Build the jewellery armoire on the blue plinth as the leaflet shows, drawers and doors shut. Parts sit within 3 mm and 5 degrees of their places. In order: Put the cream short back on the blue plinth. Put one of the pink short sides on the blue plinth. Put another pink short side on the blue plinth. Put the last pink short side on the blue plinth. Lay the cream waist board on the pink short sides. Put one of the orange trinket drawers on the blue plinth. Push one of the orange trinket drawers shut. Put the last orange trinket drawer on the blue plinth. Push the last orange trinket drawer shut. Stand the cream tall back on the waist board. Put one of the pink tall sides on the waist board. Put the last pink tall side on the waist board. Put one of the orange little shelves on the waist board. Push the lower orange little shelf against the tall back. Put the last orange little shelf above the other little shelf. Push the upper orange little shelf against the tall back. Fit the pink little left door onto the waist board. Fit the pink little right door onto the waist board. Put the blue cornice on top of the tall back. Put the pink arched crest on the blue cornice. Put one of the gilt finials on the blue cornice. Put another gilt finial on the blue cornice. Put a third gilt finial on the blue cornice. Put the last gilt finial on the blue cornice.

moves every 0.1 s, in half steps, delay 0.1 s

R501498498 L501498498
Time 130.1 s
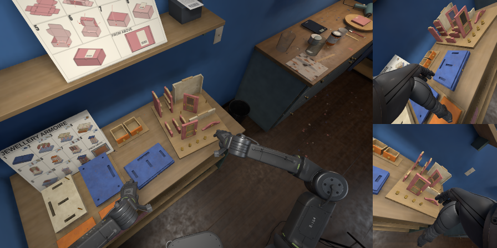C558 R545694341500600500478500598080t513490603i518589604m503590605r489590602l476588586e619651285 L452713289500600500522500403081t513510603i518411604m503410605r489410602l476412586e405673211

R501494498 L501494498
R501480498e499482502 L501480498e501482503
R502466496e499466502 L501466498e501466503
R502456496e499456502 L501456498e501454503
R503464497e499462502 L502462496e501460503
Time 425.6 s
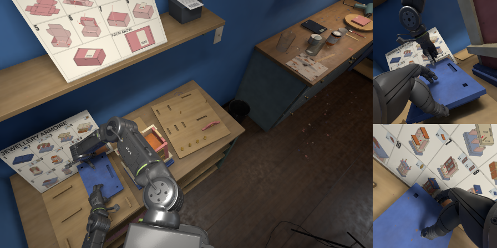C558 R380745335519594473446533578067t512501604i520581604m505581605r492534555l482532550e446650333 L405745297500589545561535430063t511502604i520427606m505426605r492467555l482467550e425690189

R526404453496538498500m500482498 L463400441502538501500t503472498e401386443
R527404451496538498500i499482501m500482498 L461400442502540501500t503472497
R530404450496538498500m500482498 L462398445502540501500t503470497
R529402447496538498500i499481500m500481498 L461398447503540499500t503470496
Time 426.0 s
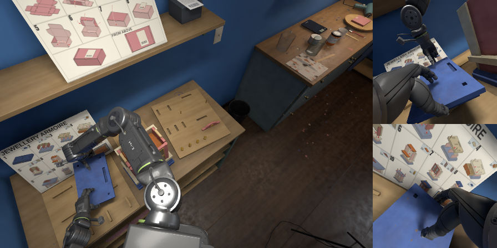C558 R382730330513595470463533587066t512501604i520580605m505580605r492534555l482532550e450641337 L400731287508589544547536419062t511501604i520427606m505426605r492467555l482467550e410675179

R529402443496540498500 L461398447503540499500t503469496
R529402441496540498500i499480500m499480498 L459396446503540499500t503469496
R528402438496538498500 L460396448500540500500t503468495
R529402436496538498500i499480500m499479497e496436494 L459396450500540500500e488362512
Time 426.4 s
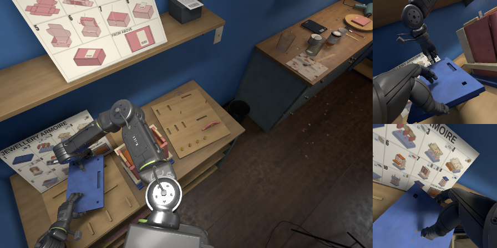C558 R386716324506595468482533593066t512501604i520580605m506580605r492534555l482532550e454636340 L394717279518589542528536411061t512500604i520427606m505426605r492467555l482467550e400651174

R528404434496536498500i498479500e492424490 L464398455500538500500t503468495
R527404431496534498500e486414483 L470398455501534498500t503468495e503414495
R526404428496526498500i499478500m500478497e488414479 L482402452501528498500t503467495e504434478
R525404426496520498500i499478500e488410473 L494404451503522499500e503446460
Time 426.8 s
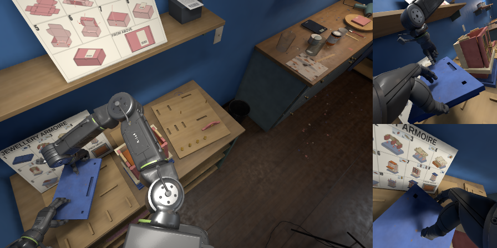C558 R389701317499594467501533594066t512501604i520580605m505580605r492534555l482532550e455626339 L388702270525589537510536407060t512499604i520427606m505426605r492467555l482467550e398630174

R525406426i499478500e490408469 L509406447e507446446
R524410423498504499500m499478497e492410465 L523408445503504499500
R523412422497494501500i498478499e493414462 L536412442503494499500
R522416420497486501500i498478499e496414456 L547414440503488499500
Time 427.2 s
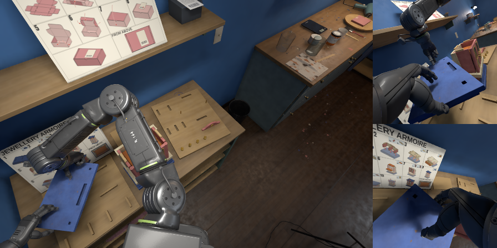C558 R393687308497594467509533594064t512501604i520579605m505579605r492534555l482532550e454612336 L387688261529589535502536407060t512499604i520427606m505426605r492467555l482467550e399621166

R522418420496478498500i499478499m500478497e499418455 L557418438503482499500
R521420417496476498500e500420452 L562418438503478499500t502467496
R521420417496474498500i499478499e503424451 L566420438503474499500
R521420415496472500500e505424447 L566420438503474499500t502468496
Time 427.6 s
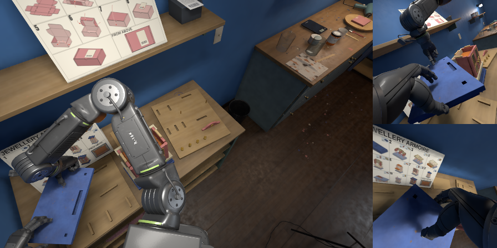C558 R396675298499595467501533595064t512501604i520578605m505578605r492534555l482532550e455600330 L394675251526589537509536407060t512499604i520427606m505426605r492467555l482467550e404609152

R521422415496472500500e507426446 L566420438503474499500
R521422415496472500500e507438451 L564422442503474499500
R521428421498474499500 L560428446503476499500
R519438430496478498500 L551438455501478498500
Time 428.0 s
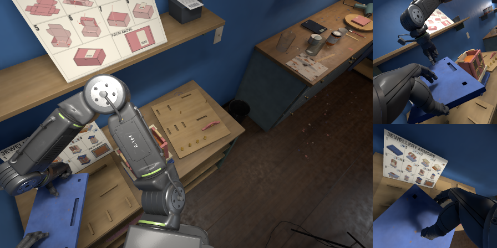C558 R398663287504595468488533594064t512501604i520578605m505578605r492534555l482532550e457588322 L403663240520589540522536409062t512501604i520427606m505426605r492467555l482467550e414599138

R514456447496484498500 L536456470
R510476465
L508488502502496501500
hold
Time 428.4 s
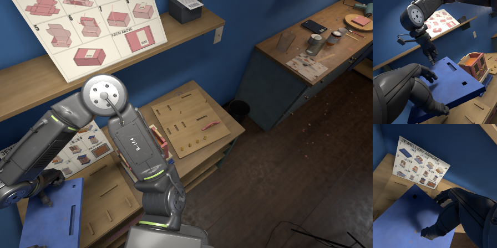C558 R400655279508595468480532592063t512501604i520577605m505578605r492534555l482532550e457584319 L409656234517589542530535412062t512501604i520427606m505426605r492467555l482467550e423592131

Ri499478500
hold
L502496505
hold
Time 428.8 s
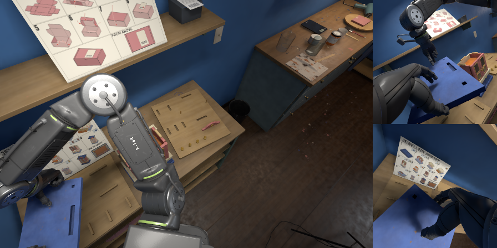C558 R400655279508594468479533592064t512501604i520578606m506578605r492534555l482532550e457584319 L409655234517589542531535412062t512501604i520427606m505426605r492467555l482467550e424591130

Ri498478499m499479497
hold
Lt502466496
hold
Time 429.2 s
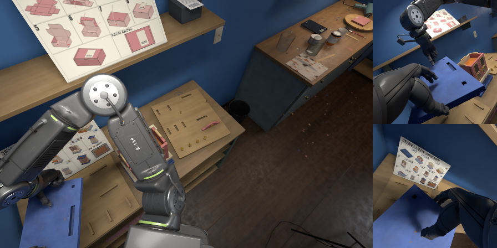C558 R400655279508595468479533592063t512501604i520578606m505578605r492534555l482532550e457584319 L410655233517589542531535412062t512501604i520427606m505426605r492467555l482467550e424591130

B500500499
B500499497
B499498495
Ri499478498 B499497493
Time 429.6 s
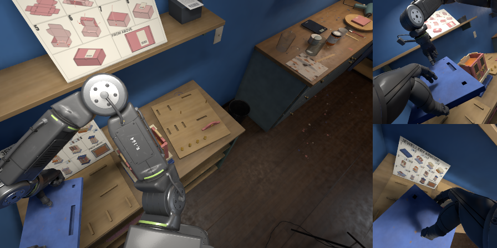C558 R401655280508595468480533592063t512501604i520578606m505577605r492534555l482532550e458584319 L410655234517589542530535412062t512501604i520427606m505426605r492467555l482467550e424591131

B499497491
Ri499479498 B498496489
B498496488
Rm500480498 B498495487
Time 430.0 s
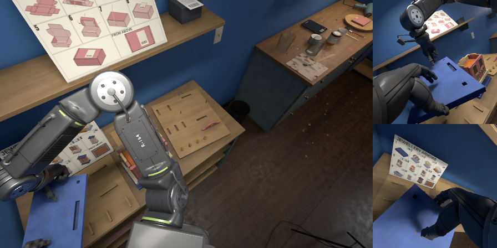C558 R403655284507595468482533593063t512501604i520577605m505577605r492534555l482532550e461584321 L411655238519589541528535411062t512501604i520427606m505426605r492467555l482467550e422591134

B498495485
B497494484
Lt503465496 B497494483
Ri499480499m500480497 B498494482
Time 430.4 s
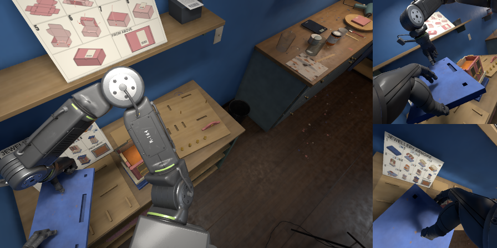C558 R407655290505595468486533594063t512501604i520577605m505577606r492534555l482532550e467584324 L413655244520589540524535410062t512501604i520427606m505426605r492467555l482467550e420591139

B498494482
B497494482
Ri498480500m499481497 B497494482
B497494482
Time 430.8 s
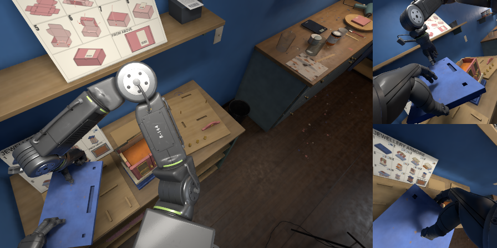C558 R413655297504594467491533594063t512501604i520577605m506577605r492534555l482532550e474584328 L416655251522589539519535408062t512501604i520427606m505426605r492467555l482467550e418591146

B498494483
B498494484
B498495485
Lt503465495 B498495487
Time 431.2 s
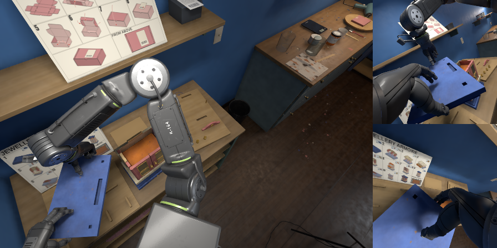C558 R419655304502594467496533594064t512501604i520578605m505578605r492534555l482532550e481584332 L420655257524589538515535408062t512501604i520427606m505426605r492467555l482467550e415591152

B498496488
B498496490
B499497491
Lt503465495 B499497493
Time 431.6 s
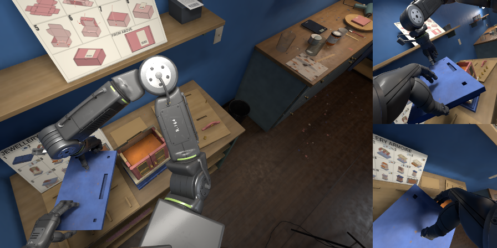C558 R422655308501594467499533594064t512501604i520578605m505578605r492534555l482532550e486584334 L422655261526589537512535407062t512501604i520427606m505426605r492467555l482467550e414591157

Ri499479499 B499498495
Rm500481496
B500499495
B498494483
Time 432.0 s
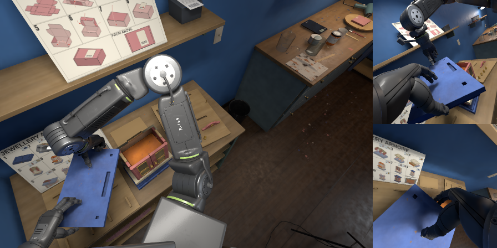C558 R424655310501594467500533594064t512501604i520578605m505578605r492534555l482532550e488584335 L423655263526589537510535407062t512501604i520427606m505426605r492467555l482467550e414591159

Rm500481497 B495488465
B492482449
B490479439
B490479439
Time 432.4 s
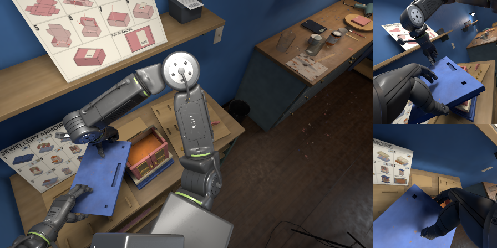C558 R437655321497595468511532594063t512501604i520578605m506578605r492534555l482532550e502584340 L430655275530589534500536407062t512501604i520427606m505426605r492467555l482467550e412591171

B491481446
B494486461
Rm499481498 B497493480
B499497489
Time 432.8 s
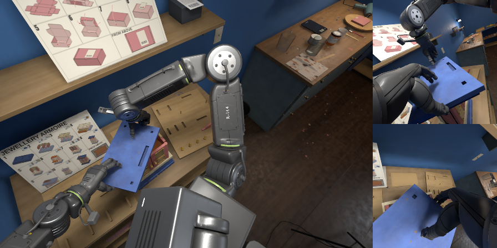C558 R459655338492594468524533591063t512501604i520578605m506578605r492534555l482532550e526584345 L447655293534590529487535407062t512501604i520427606m505426605r492467555l482467550e411591192

B500494483
B501488467
B501482451
B501477439
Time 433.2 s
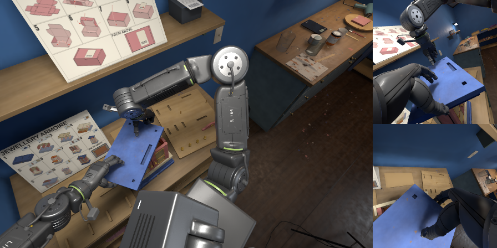C558 R464655341491595469530532590064t512501604i520578605m505578605r492534555l482532550e533584347 L449655297537589528481536409062t512501604i520427606m505426605r492467555l482467550e410591201

B501473431
B501472426
B500472426
B500473429
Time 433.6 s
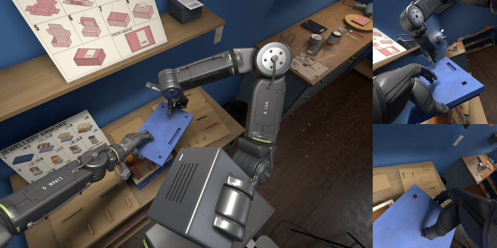C558 R496655361484594471547533582064t512501604i520578605m505578605r492534555l482532550e561584350 L472655321541589519463535414062t512501604i520427606m505426605r492467555l482467550e411591231

B500476436
B501480446
B501485459
B501490474
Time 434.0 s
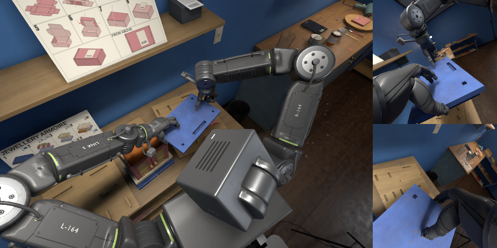C558 R524655370479594475561533572064t512501604i520578605m505578605r492534555l482532550e588584348 L494655335543589511448535422062t512501604i520427606m505426605r492467555l482467550e418591259

B500496489
hold
hold
hold
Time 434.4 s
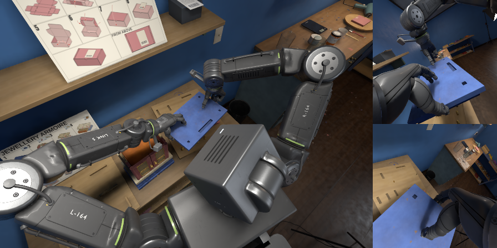C558 R529655371479594475563533570064t512501604i520578605m505578605r492534555l482532550e594584347 L497655337544589510446535424062t512501604i520427606m505426605r492467555l482467550e421591265

hold
Rm500480498
Lt503466496
Ri498479498
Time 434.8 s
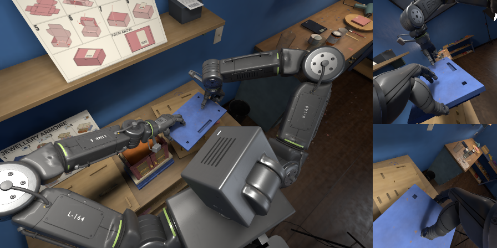C558 R529655371479594475563533570064t512501604i520578605m505578605r492534555l482532550e594584347 L497655337544589510446535424062t512501604i520427606m505426605r492467555l482467550e421591265

hold
hold
Ri499479499
Rm499480498 Lt502465496
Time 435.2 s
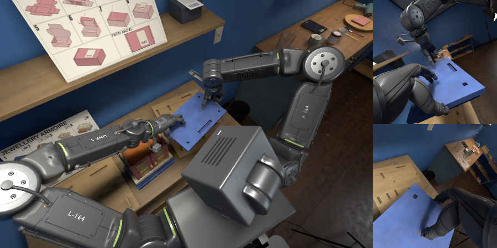C558 R529655371479595475563533570063t512501604i520577605m506578605r492534555l482532550e594584347 L497655337544589510446535424062t512501604i520427606m505426605r492467555l482467550e421591265

hold
hold
hold
Ri499479500
R478502485498496504500e480494500 L496502498503496499500
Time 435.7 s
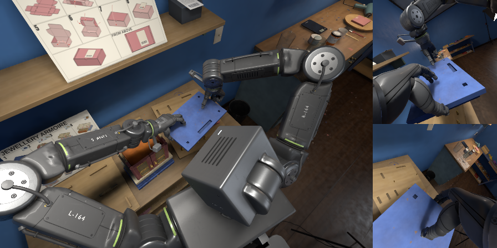C558 R529655371479594475563533570063t512501604i520577605m505578606r492534555l482532550e594584347 L497655337544589510446535424062t511501604i520427606m505426605r492467555l482467550e421591265

R451508486498488504500m500481497e448482498 L476508491503488499500
R421516485498482504500e419482504 L456514482501482498500
R396520483497476501500e397492512 L437520473501476498500t503464495
R388522481497474501500e397504518 L434520472501474498500
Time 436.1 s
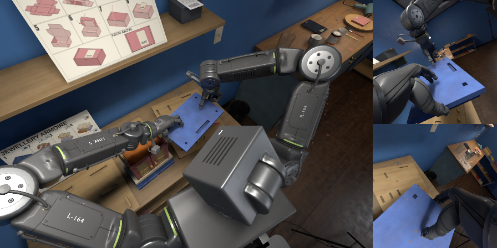C558 R524656371479594474560533573064t512501604i520578605m505578605r492534555l482532550e589582347 L494656336543589512449535422062t511501604i520427606m505426605r492467555l482467550e419592262

R397522479497476501500e408510517 L441520475501476498500
R414518482497480503500i498479499e423512513 L451514482503480499500t504464495
R427516482497482503500 L460512486503482499500e474538455
R421518481496480505500 L457514484502480501500e465560447
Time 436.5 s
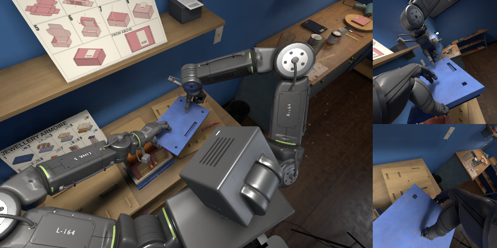C558 R509659370484595472551532579063t512501604i520577605m505578605r492534555l482532550e575583349 L483660331543589517459536416062t511501604i520427606m505426605r492467555l482467550e415595252

R406522479497478503500 L445520481500478500500e457586432
R394528473497480503500 L428528475497480501500e454608417
R390532467e403540510 L418530473e461624414
R399534460497500503500m500480497 L409532478498502499500e470632418
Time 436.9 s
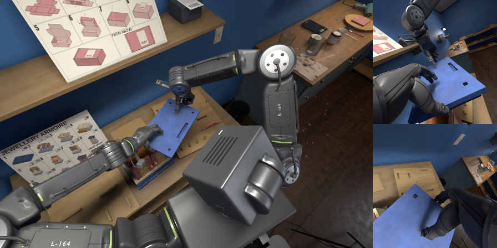C558 R497663369487594470543533584064t512501604i520578605m505579605r492534555l482532550e563585350 L475663329540589522469535412062t512501604i520427606m505426605r492467555l482467550e410605242

R418536453497514503500 L408532484501516498500e480628434
R437536451496526505500 L412530490501528498500t503464495e489604462
R448534450496532505500 L417528495502534496500
R455532449497536503500 L421526499503538497500
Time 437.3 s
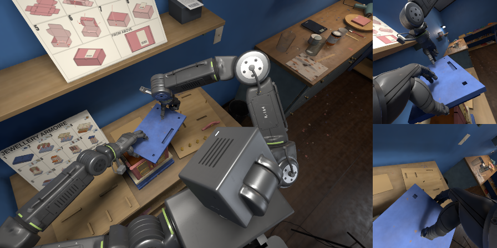C558 R484668365486594470547533582064t512501604i520578605m505578605r492534555l482532550e550590350 L459669325540590518465533412062t512501604i520427606m505426605r492467555l482467550e406625230

R456532447497536503500i499478499m500480497 L422526502503538497500
R454532446497536503500i499478499 L423526504504538495500t503465495
R454532446497536503500e446538493 L425526505503538497500
R461536451497530503500m499481497e456548504 L442532506502532496500
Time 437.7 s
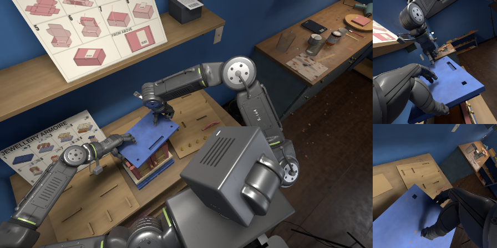C558 R477673359480594473562533571063t512501604i520577605m506577605r492534555l482532550e541593348 L446673324544590509448533421061t512500604i520427606m505426605r492467555l482467550e405630231

R472542461497522503500e466556515 L464538506503524499500
R482536472e479548517 L487534505501514498500
R490524480498506504500 Lt504466495
Ri498479499m499482498
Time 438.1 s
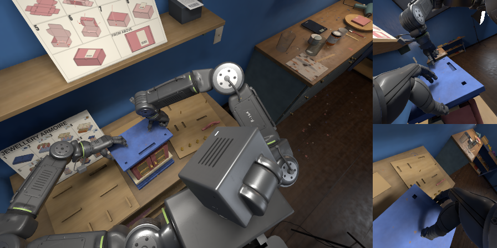C558 R473679355477594476571533562063t512501604i520577605m505577605r492534555l482532550e536600349 L437679325545589503438534430061t511500604i520427606m505426605r492467555l482467550e404631237

hold
Rm500482498
Ri499480499 Lt503466496
Lt503467496
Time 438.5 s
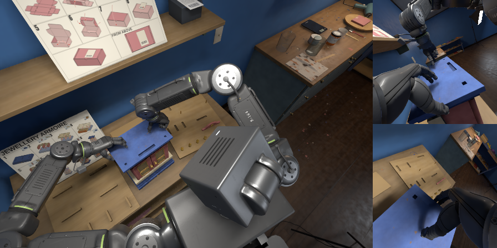C558 R472681354476594477572533561063t512501604i519577605m505577605r492534555l482532550e535601350 L436680324545589502437534430061t512500604i520427606m505426605r492467555l482467550e404632237

Rm500482498
hold
Ri499480499
R496500489 L514498504503500499500
R497504488499500506500e497512505 L514502502504500500500
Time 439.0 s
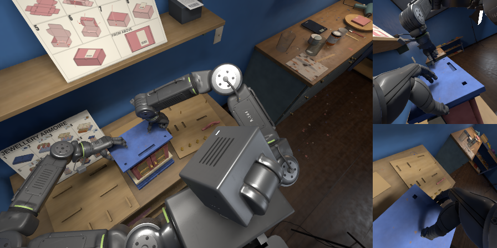C558 R472681354476594477572533561063t512501604i520577605m505577605r492534555l482532550e535601350 L436681325545589502437534430061t512500604i520427606m505426605r492467555l482467550e404631238

R499508488501498507500m500483498e500514509 L516506503506500501500
R499510488503498508500 L518508504507500503500t503467496
R498510490 L518508504
R496510489 L516510503505500503500
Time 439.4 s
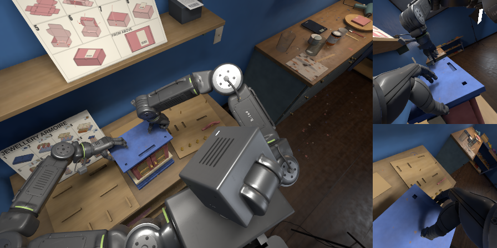C558 R473682354475594478571533562063t512501604i520577605m505577605r492534555l482532550e536602351 L436682325544590504436534431061t512500604i520427606m505426605r492467555l482467550e404632237

R494510489500500504500 L514510502t503468496
R494510489i499481500 L514510502e497516505
R494510489 L514508502
R494510489 L514508502t503468497
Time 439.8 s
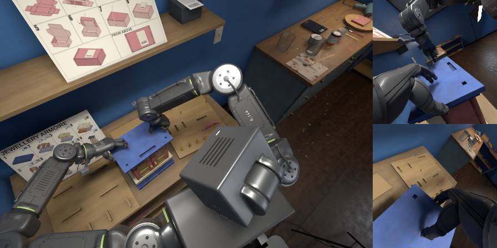C558 R473684354474594479571533562063t512501604i520577605m505577605r492534555l482532550e536603352 L437684325542590505436534431061t512500604i520427606m505426605r492467555l482467550e404633237

R494510489m500483498 L514508504
R494510489 L512510503
R494510489i499481499e495520506 L512508503
Rm499484498
